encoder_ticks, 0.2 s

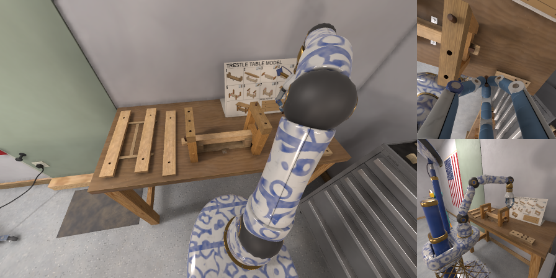R joints 21 19 -13 78 4 83 66, 461 -245 235, 0 -1 -100, -18 -98 1, 5, tips 0 -10 146, 9 5 146, -9 5 147. Torso joints 473. Base. Camera 16 140 642, 63 -9 -77, -14 -99 0
2292,2266,1896,2939,2095,2989,2797,5,0,-10,146,9,5,146,-9,5,147,473,0,0,2048

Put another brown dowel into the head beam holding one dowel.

2262,2249,1910,2944,2092,3002,2811,0,0,-6,144,-1,1,140,1,1,141,473,0,0,2048
